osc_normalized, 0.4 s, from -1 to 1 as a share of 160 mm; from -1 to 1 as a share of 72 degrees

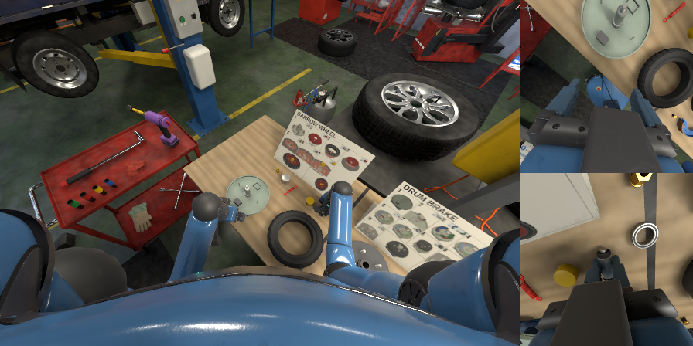R 437 -302 22, 0 0 -100, -76 -65 0, 23. L 334 123 220, 25 -9 -96, -19 -98 5, 94. Base. Camera 99 2 892, 53 2 -85, 3 -100 0

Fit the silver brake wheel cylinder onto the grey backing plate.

[0.003, -0.002, 0.034, 0.000, 0.000, 0.000, 0.98, 0.000, 0.000, 0.000, 0.000, 0.000, 0.000, -1.00, 0.000, 0.000, 0.000]
